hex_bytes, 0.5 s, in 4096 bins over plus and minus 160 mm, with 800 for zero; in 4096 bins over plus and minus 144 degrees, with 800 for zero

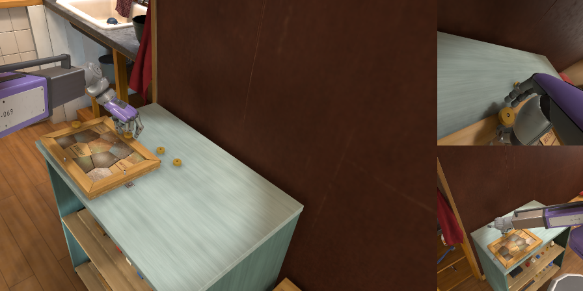R -248 668 963, 1 100 0, 99 -1 -15, 41, tips 14 20 122, 24 75 123, 6 76 123, -9 29 74, -18 31 65. Base. Camera 719, 6 58 81, 100 -10 0

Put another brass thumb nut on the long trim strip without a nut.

8118067FF8008008009518008008008008008007FF7F48037FF80C81F7F3805817800800800
